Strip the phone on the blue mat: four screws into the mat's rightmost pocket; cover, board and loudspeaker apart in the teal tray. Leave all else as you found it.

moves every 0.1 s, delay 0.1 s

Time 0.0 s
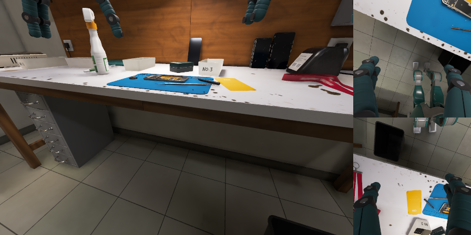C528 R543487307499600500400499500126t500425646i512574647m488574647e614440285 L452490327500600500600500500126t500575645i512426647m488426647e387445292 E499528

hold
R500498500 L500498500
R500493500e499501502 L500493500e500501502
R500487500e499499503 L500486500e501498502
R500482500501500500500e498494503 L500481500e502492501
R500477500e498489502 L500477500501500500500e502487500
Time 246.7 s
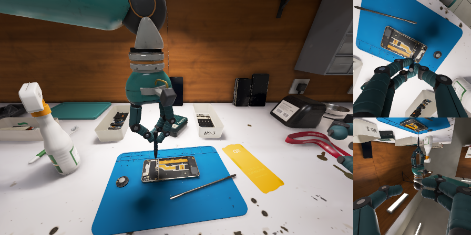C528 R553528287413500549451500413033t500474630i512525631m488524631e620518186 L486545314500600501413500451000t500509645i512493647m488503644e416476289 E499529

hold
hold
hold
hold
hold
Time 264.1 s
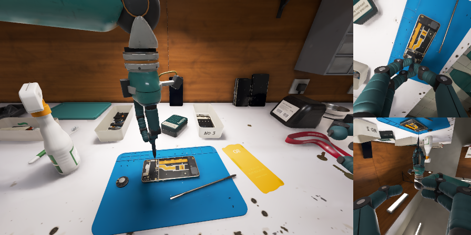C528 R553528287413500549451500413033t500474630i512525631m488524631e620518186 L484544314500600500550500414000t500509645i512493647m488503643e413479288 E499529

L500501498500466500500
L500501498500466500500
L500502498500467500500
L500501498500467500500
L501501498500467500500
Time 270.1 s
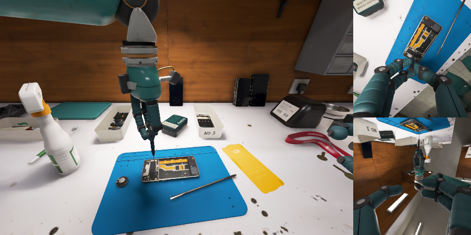C528 R553528287413500549451500413033t500474630i512525631m488524631e620518186 L483542314500600500547500412000t500509645i512493647m488503643e413478288 E499529

L503499501500556500500
L504500501500556500500
L504500501499555500500
L504500500499555500500
L503500499500552500500
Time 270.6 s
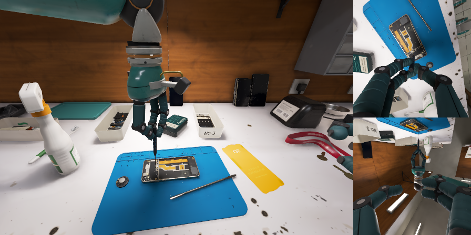C528 R553528287413500549451500413033t500474630i512525631m488524631e620518186 L485542315500600500447500415000t500509645i512493647m488503643e415476289 E499529

L502501499500533500500
hold
hold
L500500500500500500500
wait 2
L500498500
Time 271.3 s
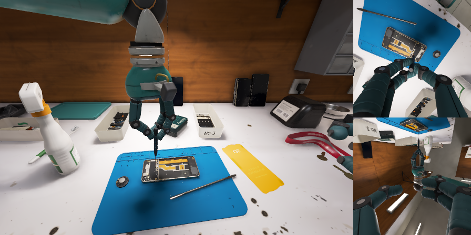C528 R553528287413500549451500413033t500474630i512525631m488524631e620518186 L486543314500600500413500451000t500509645i512493647m488503643e416475289 E499529

L504496502
L522496510500499500500
L543499518500497500500
L553500522500497500500
L550500521500497500500
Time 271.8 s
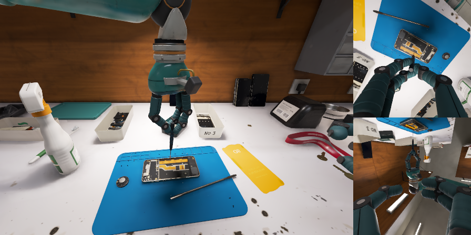C528 R553528288413500549451500413033t500474630i512525631m488524631e620518186 L499542319500600500414500448000t500509645i512493647m488503643e426475292 E499529

L531499513501497500500
L510500504501497499500
L499503501
L499505500
hold
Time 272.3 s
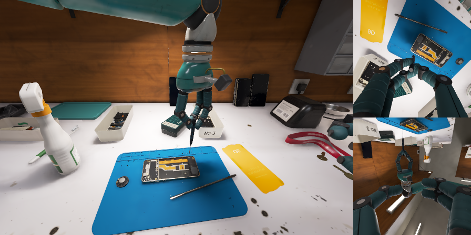C528 R553528287413500549451500413033t500474630i512525631m488524631e620518186 L509542324501600500417500445000t500509645i512493647m488503643e441475292 E499529

L500501500
hold
hold
hold
L500501500
L500502499
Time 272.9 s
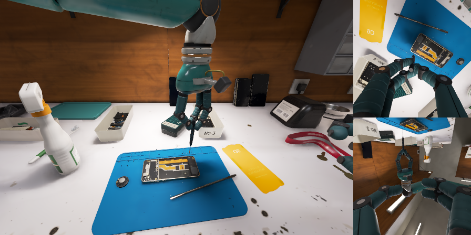C528 R553528287413500549451500413033t500474630i512525631m488524631e620518186 L509543324501600500417500445000t500509645i512493647m488503643e441476292 E499529

L500503499
L499503499
L499503499
L500502500
L500502500
